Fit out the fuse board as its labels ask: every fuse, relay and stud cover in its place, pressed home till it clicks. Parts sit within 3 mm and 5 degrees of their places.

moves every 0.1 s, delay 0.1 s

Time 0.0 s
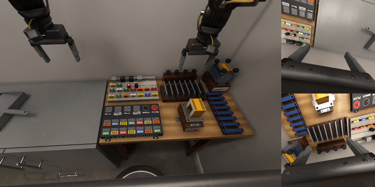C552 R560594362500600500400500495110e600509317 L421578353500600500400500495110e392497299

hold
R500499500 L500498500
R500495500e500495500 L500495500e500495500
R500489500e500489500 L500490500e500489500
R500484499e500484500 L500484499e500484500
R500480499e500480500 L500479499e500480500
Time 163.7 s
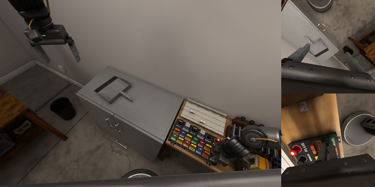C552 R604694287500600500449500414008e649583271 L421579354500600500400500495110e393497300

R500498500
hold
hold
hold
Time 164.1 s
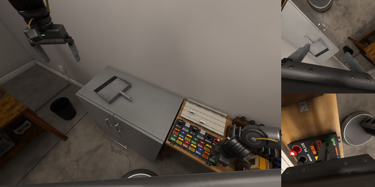C552 R603694286500600499449499414008e648582270 L421578353500600500400500495110e391497298

hold
R500498500500500500510
hold
hold
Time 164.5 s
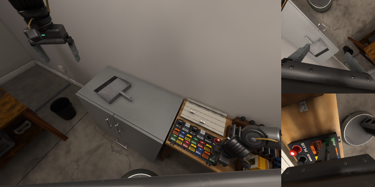C552 R603694286500600500449500414008e648582271 L421578353500600500400500495110e392497299

hold
hold
hold
R500496500
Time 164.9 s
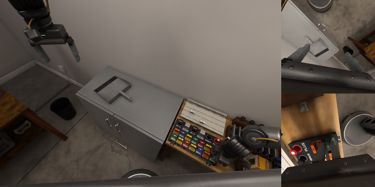C552 R603694286500600500449500414018e648582271 L421578353500600500400500495110e392497299

R500487500
R501474499
R502463497
R506453496500500500540
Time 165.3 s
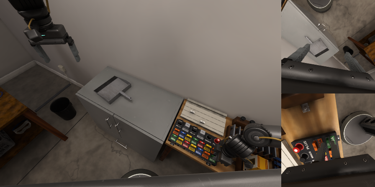C552 R603689286500600500449500414018e650579269 L421578353500600500400500495110e392497299

R508447495500500500540
R510448494500500500540
R509452494500500500540
R507461495499500500535
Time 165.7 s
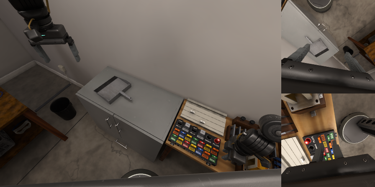C552 R606669284500600500449500414035e655567263 L421578353500600500400500495110e392497299

R505472497
R503484498
R501493499
R500498500
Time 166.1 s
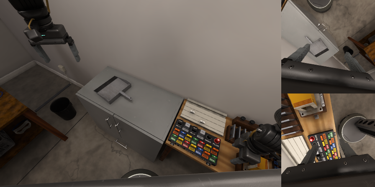C552 R608657283500600500449500414070e657560258 L421578353500600500400500495110e392497299

hold
hold
hold
hold
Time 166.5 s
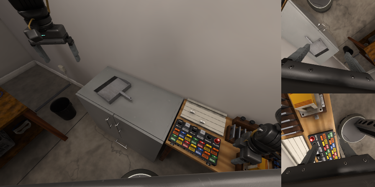C552 R608656283500600500449500414070e657560257 L421578353500600500400500495110e392497299

hold
hold
hold
hold
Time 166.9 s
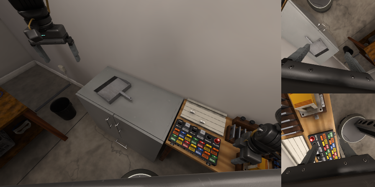C552 R608656283500600500449500414070e657560257 L421578353500600500400500495110e392497299

done
